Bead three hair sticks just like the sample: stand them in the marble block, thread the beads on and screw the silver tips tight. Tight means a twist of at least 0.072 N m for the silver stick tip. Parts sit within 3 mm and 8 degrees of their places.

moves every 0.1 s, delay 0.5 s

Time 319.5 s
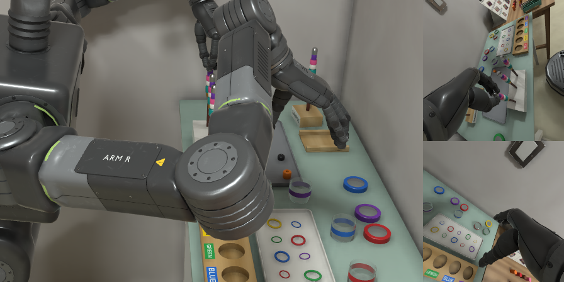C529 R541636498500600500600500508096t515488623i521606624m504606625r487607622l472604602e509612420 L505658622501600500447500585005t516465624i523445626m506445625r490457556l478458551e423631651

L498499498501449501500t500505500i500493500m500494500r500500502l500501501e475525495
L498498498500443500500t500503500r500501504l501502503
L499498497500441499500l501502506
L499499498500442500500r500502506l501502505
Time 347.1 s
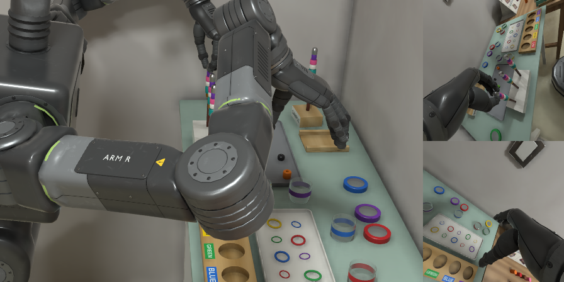C529 R541636498500600500600500508096t515488623i521606624m504606625r487607622l472604602e509612420 L505659621500600500436500577005t516464624i524442625m507445625r490458556l478458551e420633651

L498499499500457500500t500504500i500496500m500496500
L499498498500450500500t500503500m500496500r500500501
L499499498501448500500m500496500r500500502l501501504
L499498498501448500500r500501506l501501503e497502499
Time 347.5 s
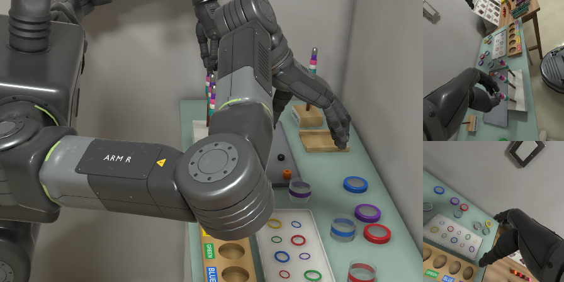C529 R541636498500600500600500508096t515488623i521606624m504606625r487607622l472604602e509612420 L505659621500600500442500582008t516466624i524441625m507443625r490459557l478459552e420633651

L500499498500448500500t500501500
L500498498500448499500r500500504l501501503
L500499498500447500500r500500502
L500499498500447500500r500500502
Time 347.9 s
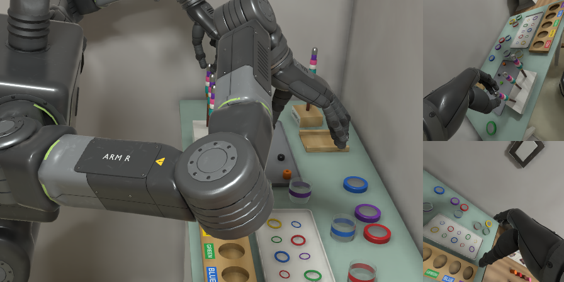C529 R541636498500600500600500508096t515488623i521606624m504606625r487607622l472604602e509612420 L505659621500600500410500544015t516469624i524437625m507439625r490459557l478459552e414638649

L501499498500447500500t499499500i500502500m500501500r500500502l500500503
L501499498501455500500t499496500i500505500m500504500
L501499499501466501500
L499499499500480501500t500497500i500505500m500504500
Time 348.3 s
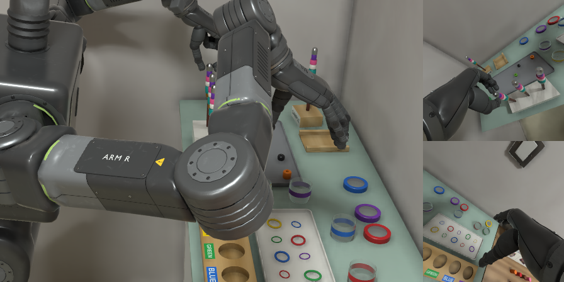C529 R541636498500600500600500508096t515488623i521606624m504606625r487607622l472604602e509612420 L505659621500600501405500468018t516470624i524437625m507437625r490460564l479461556e418634650

L499499499500491501500t500497500i500505500m500504500
Lt500497500i500505500m500505500
Lt500501500i499506500m500499500
Lt501497499i499501499m499501499
